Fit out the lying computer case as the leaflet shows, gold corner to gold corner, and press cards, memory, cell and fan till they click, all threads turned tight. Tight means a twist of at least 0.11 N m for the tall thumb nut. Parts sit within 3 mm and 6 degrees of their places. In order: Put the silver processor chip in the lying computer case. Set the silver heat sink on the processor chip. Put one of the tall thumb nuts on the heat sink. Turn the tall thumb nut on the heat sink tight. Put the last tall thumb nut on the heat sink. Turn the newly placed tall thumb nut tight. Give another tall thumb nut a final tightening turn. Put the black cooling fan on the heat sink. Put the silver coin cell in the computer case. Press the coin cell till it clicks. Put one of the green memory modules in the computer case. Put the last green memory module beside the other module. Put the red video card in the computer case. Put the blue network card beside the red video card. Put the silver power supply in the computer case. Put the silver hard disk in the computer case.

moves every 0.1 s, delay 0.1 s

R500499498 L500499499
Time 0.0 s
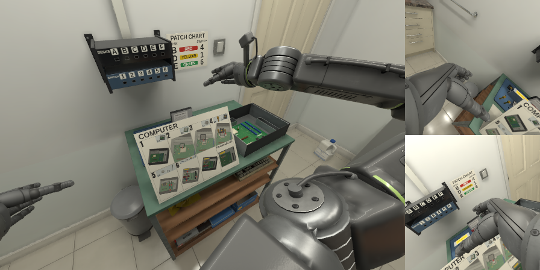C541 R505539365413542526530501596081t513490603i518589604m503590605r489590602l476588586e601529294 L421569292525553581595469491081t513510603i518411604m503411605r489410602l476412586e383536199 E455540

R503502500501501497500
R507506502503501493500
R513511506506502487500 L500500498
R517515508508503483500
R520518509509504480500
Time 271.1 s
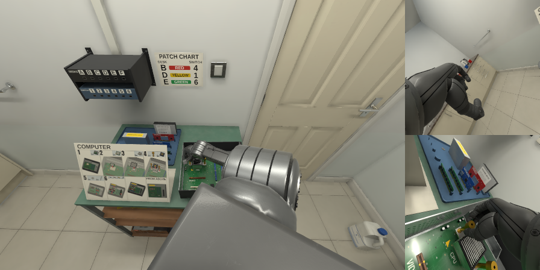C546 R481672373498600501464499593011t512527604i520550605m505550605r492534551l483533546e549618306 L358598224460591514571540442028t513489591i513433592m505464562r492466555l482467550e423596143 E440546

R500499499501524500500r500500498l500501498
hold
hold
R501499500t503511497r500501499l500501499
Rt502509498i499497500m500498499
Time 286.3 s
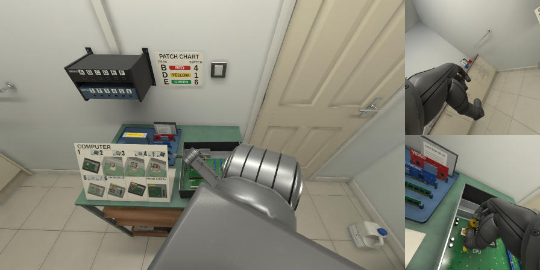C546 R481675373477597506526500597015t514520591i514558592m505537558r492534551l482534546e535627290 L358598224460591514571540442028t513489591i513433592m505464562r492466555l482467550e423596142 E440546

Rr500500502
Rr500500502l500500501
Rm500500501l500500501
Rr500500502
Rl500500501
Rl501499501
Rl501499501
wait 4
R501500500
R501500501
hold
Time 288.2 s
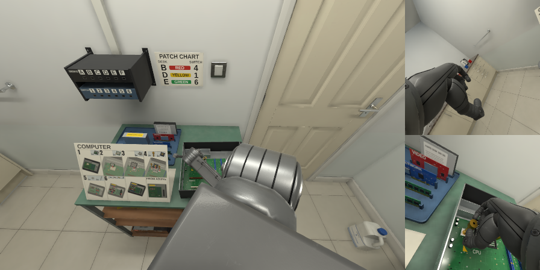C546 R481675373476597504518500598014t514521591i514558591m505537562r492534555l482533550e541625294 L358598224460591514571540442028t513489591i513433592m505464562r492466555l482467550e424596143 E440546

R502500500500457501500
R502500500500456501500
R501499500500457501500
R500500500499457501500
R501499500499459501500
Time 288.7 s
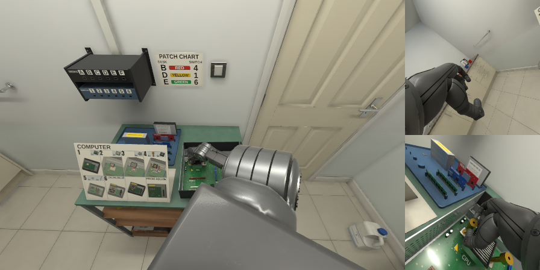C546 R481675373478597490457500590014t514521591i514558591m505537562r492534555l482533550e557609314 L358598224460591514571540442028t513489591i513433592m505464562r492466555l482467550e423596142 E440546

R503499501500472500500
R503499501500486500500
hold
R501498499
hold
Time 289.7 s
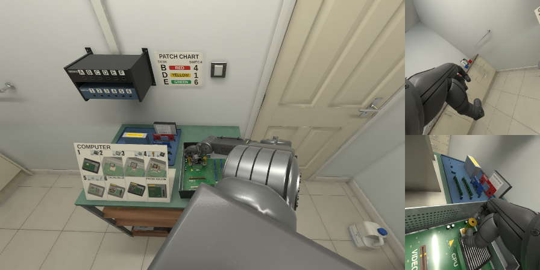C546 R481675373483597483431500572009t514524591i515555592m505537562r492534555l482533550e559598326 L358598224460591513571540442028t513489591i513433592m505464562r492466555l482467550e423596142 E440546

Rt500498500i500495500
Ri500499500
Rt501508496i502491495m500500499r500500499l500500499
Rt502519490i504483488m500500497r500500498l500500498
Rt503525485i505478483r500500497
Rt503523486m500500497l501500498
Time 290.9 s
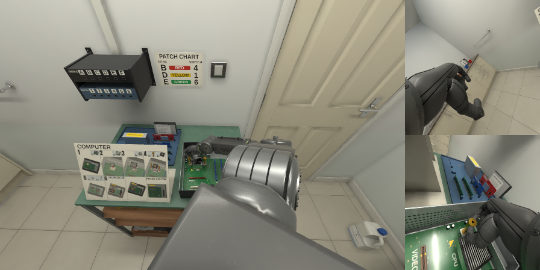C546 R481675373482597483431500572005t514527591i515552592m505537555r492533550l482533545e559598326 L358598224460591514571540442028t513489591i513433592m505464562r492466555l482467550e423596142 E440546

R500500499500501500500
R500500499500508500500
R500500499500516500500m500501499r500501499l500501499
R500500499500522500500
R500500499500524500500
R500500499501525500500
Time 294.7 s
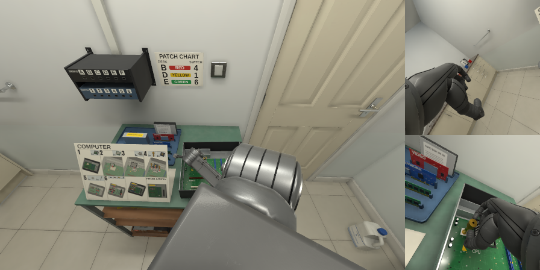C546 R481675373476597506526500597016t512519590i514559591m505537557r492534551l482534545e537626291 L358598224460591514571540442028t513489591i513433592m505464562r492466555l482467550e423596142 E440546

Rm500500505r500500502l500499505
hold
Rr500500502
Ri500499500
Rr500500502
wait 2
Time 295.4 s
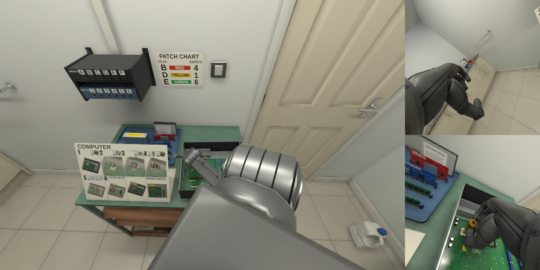C546 R481675373476597506526500597014t514521590i514558591m505537562r492534555l482533550e537626291 L358598224460591514571540442028t513489591i513433592m505464562r492466555l482467550e423596142 E440546

R501500500500486500500r500500501
R500500501500472500500
R501500502500461500500
R502500502500458501500
R501500501500457501500e545461552
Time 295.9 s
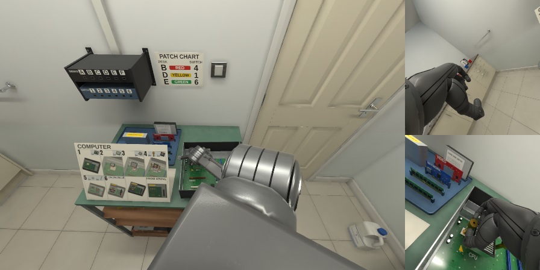C546 R481675373477597497488500599014t514521590i514558591m505537562r492534555l482533550e549621300 L358598224460591514571540442028t513489591i513433592m505464562r492466555l482467550e423596142 E440546

R500499501500456501500
R500499500499456501500
R501499500499459501500m500500501
R503498501500472501500
R503498502500486500500
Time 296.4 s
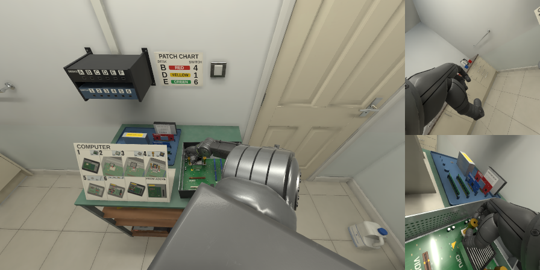C546 R481675373482597484433500574014t514521590i514558591m505537562r492534555l482533550e559599325 L357597224460591514571540442028t513489591i513433592m505464562r492466555l482467550e423596142 E440546

hold
hold
hold
hold
hold
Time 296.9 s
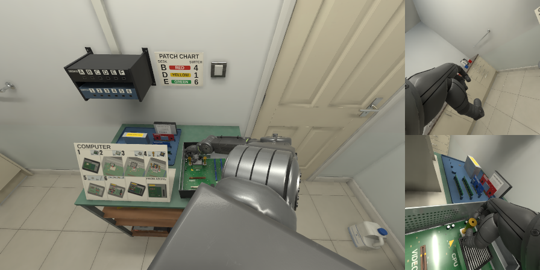C546 R481675373483597483431500572014t514521590i514558591m505537563r492534555l482533550e559597328 L358597224460591514571540442028t513489591i513433592m505464562r492466555l482467550e423596142 E440546

Rt500505500i500495500
hold
Ri500495500
Rt500499500i501495500
Rt500497500i501495500
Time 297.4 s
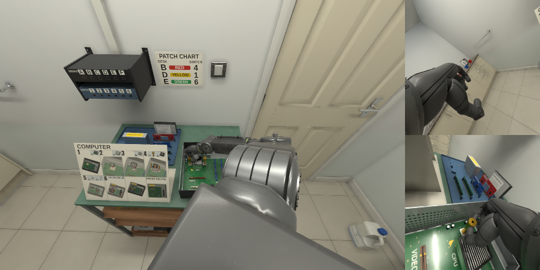C546 R481675373483597483431500572008t514524591i515552592m505537563r492534555l482533550e559597327 L358597224460591514571540442028t513489591i513433592m505464562r492466555l482467550e423596142 E440546

Rt501502498i501496498
Rt501512495i502489493m500500498r500500498l501501499
Rt502519491i503483488m500500497l501500498
R501499498t502520490i504482487r500500497l501500498
Rt503521488i505480486m500500497l500500498
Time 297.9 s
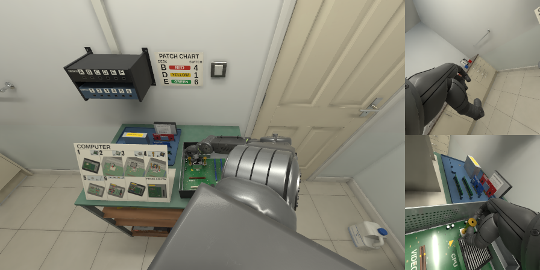C546 R481675373483597483431501572006t514526590i516551591m505537560r492534553l482533548e559597327 L358597224460591513571540442028t513489591i513433592m505464562r492466555l482467550e423596142 E440546

Rt503523486i505478483r500500498l500500498
Ri506477483m500500497r500500498l500500498
Rt504524484i506476481r500500498
Rm500500497r500500498l500501498
R500500499500504500500
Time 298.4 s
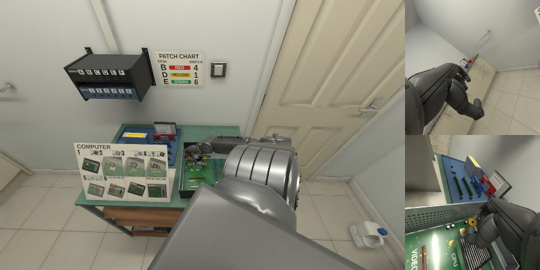C546 R481675373483597483431500572005t514526590i515551592m505537556r492534550l482533545e559597327 L358597224460591514571540442028t513489591i513433592m505464562r492466555l482467550e423596142 E440546

R500500498500512500500m500500498r500501498l500501498
R500500498500520500500
R500500498500524500500m500501498r500501498l500501499
R500500499501525500500
R500500499501525500500
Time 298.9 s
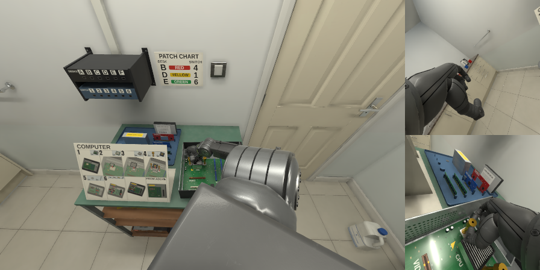C546 R481675373479597487451501587005t512527590i515551592m505538553r492535548l482535543e559607316 L358597224460591513571540442028t513489591i513433592m505464562r492466555l482467550e423596142 E440546

R500500499501525500500
R501500499500526500500i506475480r500501499
R501500500500526500500
R500500500500525500500
R500500500500525500500
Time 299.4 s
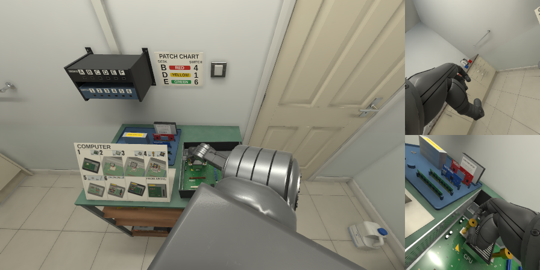C546 R481675373476597496485500599005t511527590i515551592m505538553r492536547l482535543e551619302 L358598224460591514571540442028t513489591i513433592m505464562r492466555l482467550e423596143 E440546

R500500500500525501500
R500500500500525500500
R500500500500526500500
R500500500500521500500
R499501501500513500500t510524484
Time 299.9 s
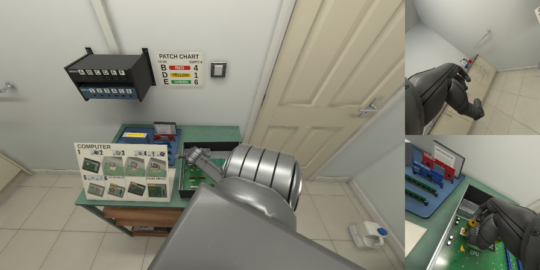C546 R481675373476597505521501598005t509527590i515551592m505538553r492536547l482535543e538626293 L358598224460591514571540442028t513489591i513433592m505464562r492466555l482467550e423596143 E440546

R500501501501506500500
hold
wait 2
R501500501500500500500
hold
hold
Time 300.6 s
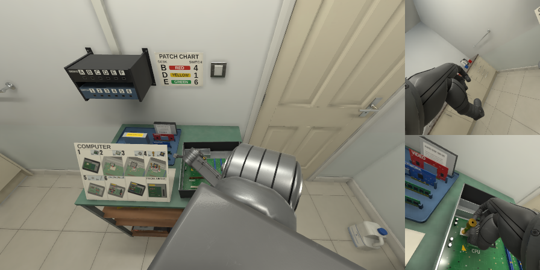C546 R481675373476597506525500597005t509527590i515551592m505538553r492536547l482535543e537626292 L358598224460591514571540442028t513489591i513433592m505464562r492466555l482467550e423596143 E440546

hold
Rt508516491i503484489
Rt501503499i500497499
Rt500499500i500501500
Rt500498500i500502500
R500500500t500497500i500502500
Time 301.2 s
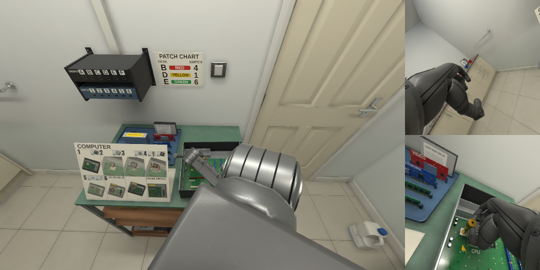C546 R482675373476597506525500597006t509526590i515552593m505538553r492536547l482535543e537626292 L358598224460591514571540442028t513489591i513433592m505464562r492466555l482467550e423596143 E440546

Rt500497500i499503500
Rt501493501i499507499m500499503r500500501l500499502
Rt503496500i499505499m500500505r500499503l501498503
Rt504498500m500500505r500498506l500498505
Rt504501500m500500505l500500503
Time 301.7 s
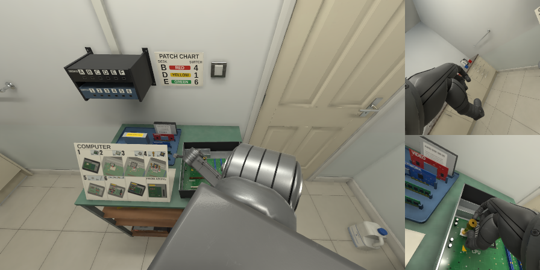C546 R481675373476597506526500597016t511520590i514558592m505537556r492535549l482533545e537626291 L358598224460591514571540442028t513489591i513433592m505464562r492466555l482467550e423596142 E440546

R501500500m500500504l500500503
Rm500499504r500500503
Rr500500502
Rl500500501
Rr500500501
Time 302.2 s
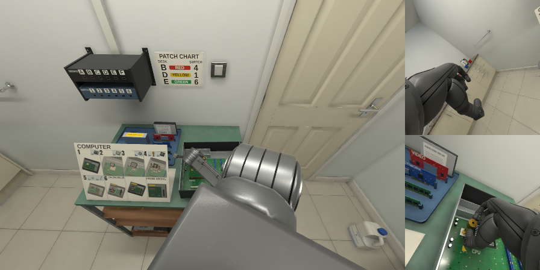C546 R481675373476597506526500597014t514521591i514558592m505536562r492534555l482533550e537626291 L358598224460591514571540442028t513489591i513433592m505464562r492466555l482467550e423596142 E440546

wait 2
R500500500500486500500
R500500501500472500500
R501500501500461500500
R502500502500458501500
R501500501499456501500
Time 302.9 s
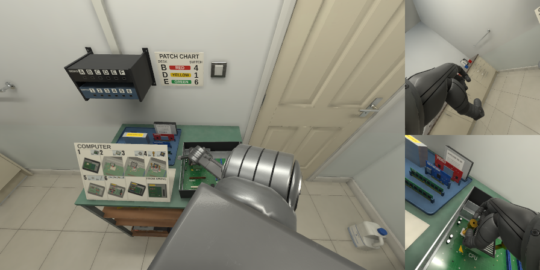C546 R481675373476597497488500599014t514521591i514558592m505536562r492534555l482533550e549620300 L358598224460591514571540442028t513489591i513433592m505464562r492466555l482467550e423596142 E440546

R500499500499456501500
R500499500499456500500
R501499500500459500500e515440567
R502499501500472501500
hold
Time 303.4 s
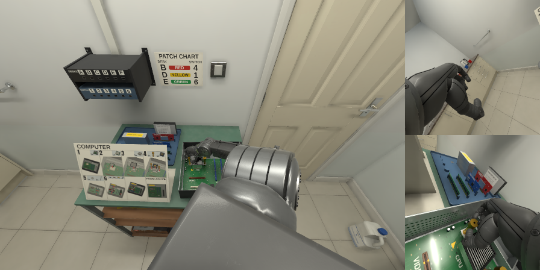C546 R480675373482597484433500574014t514521591i514558592m505536562r492534555l482533550e559599325 L357597224460591514571540442028t513489591i513433592m505464562r492466555l482467550e423596142 E440546

Rm500501501
R501498499500499500500
hold
Rt501503500i501497500
Rt501505500i501495500
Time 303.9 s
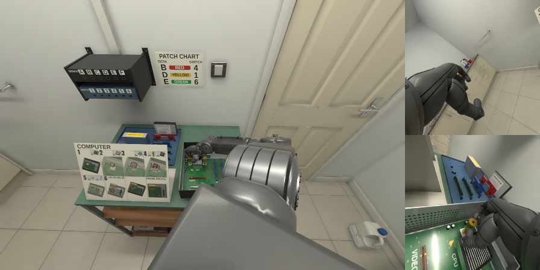C546 R481675373482597483430500572014t514521591i514558592m505537563r492534555l482533550e559597327 L358597224460591514571540442028t513489591i513433592m505464562r492466555l482467550e423596142 E440546

Ri501495500
Ri500495500
Rt499497500i500495500
Ri500495500
Rt500504498i501495497m500500499
Rt502516493i503487491m500500497r500500498l501500498
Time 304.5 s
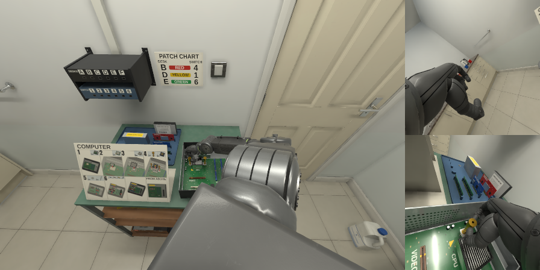C546 R481675373482597483431500572009t514522591i515551592m506537563r492534555l482533550e559597327 L358598224460591514571540442028t513489591i513433592m505464562r492466555l482467550e423596142 E440546

Rt503524487i505480484
Rt504524485i506478482m500500497r500500497
Rt504525484i506476481m500500497l500500498
Rt504525484r500500498
Rm500500497r500500498l500500498
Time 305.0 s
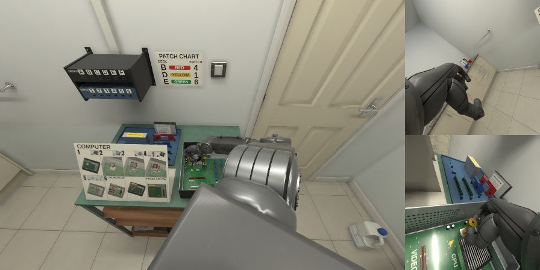C546 R481675373482597483430500572006t514526591i515551592m506537558r492533552l482533547e559597327 L358597224460591514571540442028t513489591i513433592m505464562r492466555l482467550e423596142 E440546

Rr500500498l501501498
hold
Rm500500498r500500498l500500498
R500500499500502500500
R500500499500508500500
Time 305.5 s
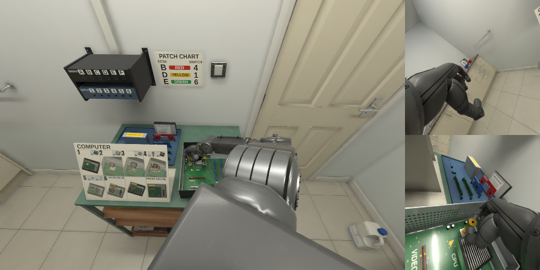C546 R481675373482597483431500572005t514526591i515551592m506537555r492533549l482534544e559597327 L358597224460591514571540442028t513489591i513433592m505464562r492466555l482467550e423596142 E440546

R500500498500516500500m500501498r499501499l500501499
R500500499500522500500
R501500499500524500500
R501500499500525500500
R501500499500525500500i506475479r500501499
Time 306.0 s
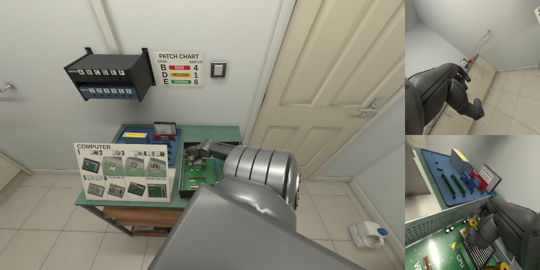C546 R481675373478597488454500589006t511526590i515551593m506538553r491534548l482534543e558609315 L358598224460591514571540442028t513489591i513433592m505464562r492466555l482467550e423596143 E440546

R501500500500525500500
R501500500500525500500
R501500500501525500500
R500500499501525500500
R500500499501525500500
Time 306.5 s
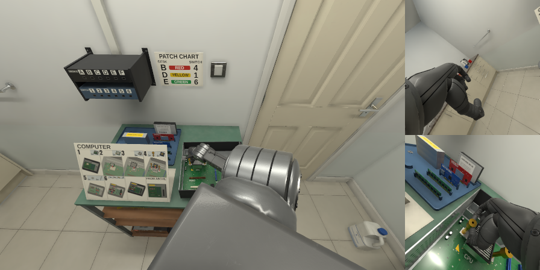C546 R481675373476597497488500599005t509527590i515551593m506538553r492535547l482535543e549620301 L358598224460591514571540442028t513489591i513433592m505464562r492466555l482467550e423596143 E440546

R500500500500524500500t510524483r500501499l500501500
R500500500500517500500
hold
hold
hold
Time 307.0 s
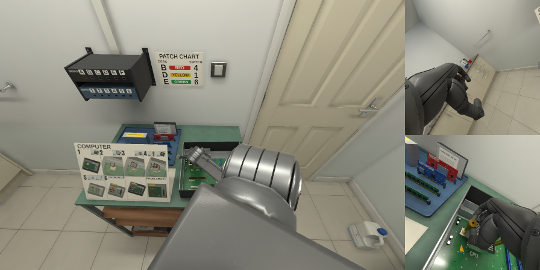C546 R481675373476597502510500600005t508527590i516551593m506538553r492536547l482535543e542624295 L358598224460591514571540442028t513489591i513433592m505464562r492466555l482467550e423596143 E440546

Rt510519488i504480485
Rt504507497i501492496
Rt500499500i500501500
Rt500498500
Rt500497500i500502500
Ri500503500
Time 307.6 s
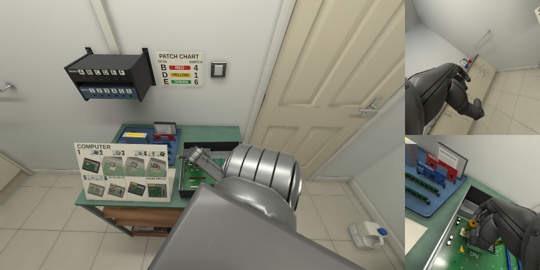C546 R481675373476597502510500599008t507525590i516552593m506538553r492536547l482535543e542624295 L358598224460591514571540442028t513489591i513433592m505464562r492466555l482467550e423596143 E440546

Rt501494500i499506499m500500501r500499501l500499501
Rt504494500i499506499m500499505l500500502
Rt505497500i499504499r500499505l500499503
Rt505500501m500500505r500499504l501498505
Rm500500505
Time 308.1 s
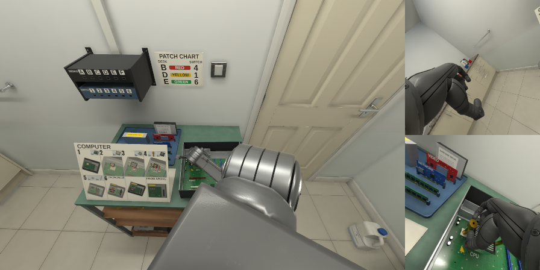C546 R481675373476597502510500599016t512519590i515559592m506537558r492534551l482534546e542624295 L358598224460591514571540442028t513489591i513433592m505464562r492466555l482467550e423596142 E440546

Rt502501500r500500504l500500502
Rm500499503r500500504l500500501
Rr500499502l500500501
Rr500500501
Rr500500501l500500501
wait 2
R501497500
R501495500
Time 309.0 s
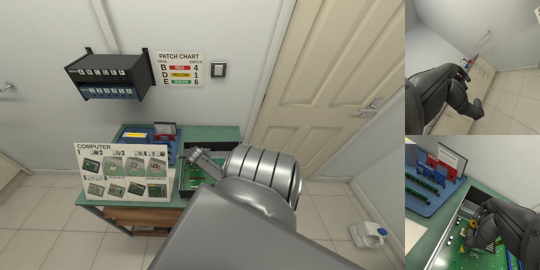C546 R481675373476597502510500599015t514521590i515559592m506536562r492534556l482533550e542624295 L358598224460591514571540442028t513489591i513433592m505464562r492466555l482467550e423596142 E440546

R501491500
R501489499500499500500
R504490500498493499500
R508493502495486497500
R514495503493477496500
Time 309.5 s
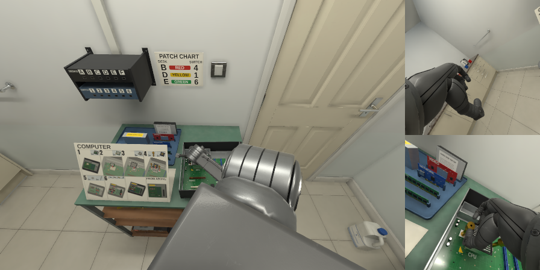C546 R482671373477597500506501600015t514521590i515559592m506536562r492534556l482533550e546623297 L358598224460591514571540442028t513489591i513433592m505464562r492466555l482467550e423596143 E440546

R519496504493471496500
R523496503494466498500
R524495502495465500500
R525495501496464502500
R526496500498464504500
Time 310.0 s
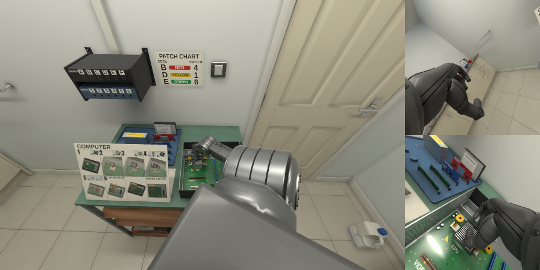C546 R490670374485597483462510592015t514521590i515559592m506536562r492534556l482533550e562608312 L358597224460591514571540442028t513489591i513433592m505464562r492466555l482467550e423596142 E440546

R527496499501465506500
R527497499503467507500
R524498499505472507500
R520500498505478506500
R512500498504486504500
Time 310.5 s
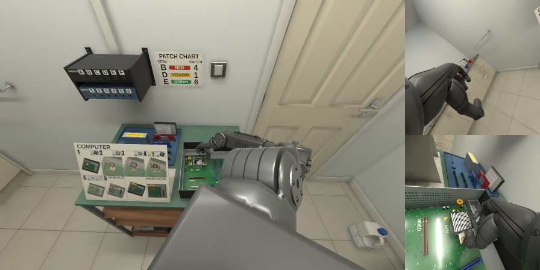C546 R500669373487597478422504563015t514521590i515559592m506536562r492534556l482533550e570595318 L358597224460591514571540442028t513489591i513433592m505464562r492466555l482467550e423596142 E440546

hold
hold
hold
hold
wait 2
R501499498
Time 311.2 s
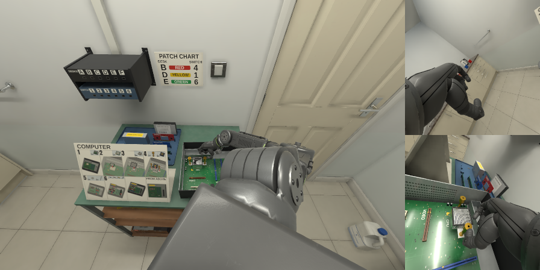C546 R502669373487597480417500556015t514521590i515559592m506536562r492534556l482533550e570596318 L358598224460591514571540442028t513489591i513433592m505464562r492466555l482467550e423596142 E440546

hold
hold
hold
R500506499
R500512500
R500516500501500500500
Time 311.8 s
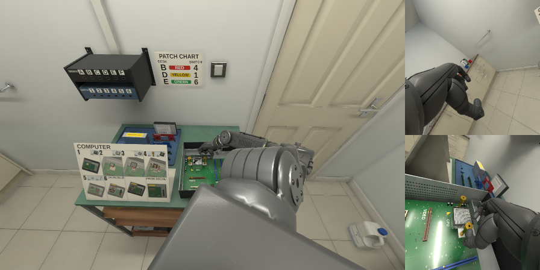C546 R502671373487597480417500556015t514521590i515559592m506536562r492534556l482533550e569597318 L358598224460591514571540442028t513489591i513433592m505464562r492466555l482467550e423596142 E440546

R500515500
R500509499
hold
hold
R501500499
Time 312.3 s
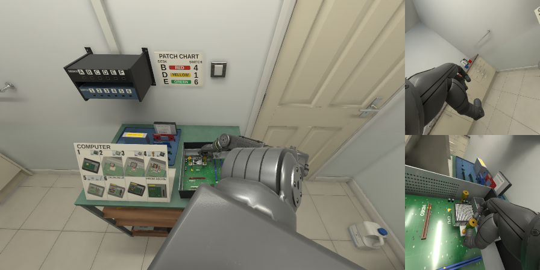C546 R502675373487597480417500556015t514521590i515559592m506536562r492534556l482533550e567599317 L358597224460591514571540442028t513489591i513433592m505464562r492466555l482467550e423596142 E440546

hold
hold
Rt501503500i500497500
Rt501505500i500495500
Ri500495500
Ri500495500
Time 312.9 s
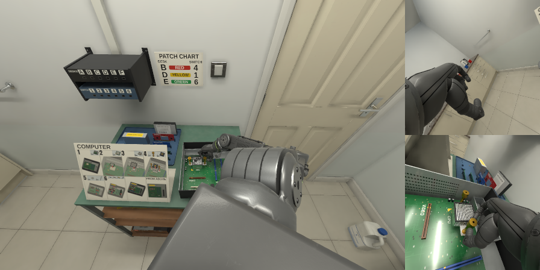C546 R502675373487597480417500556010t515524590i514555592m506536562r492534556l482533550e567600317 L358598224460591513571540442028t513489591i513433592m505464562r492466555l482467550e423596142 E440546

Rt500498500i501495500
Rt499496500i500497500
Rt501507496i502492495m500500499r500500499l501500499
Rt501515493i503486491m500500497r500500497l501500498
Rt502517492i503485490
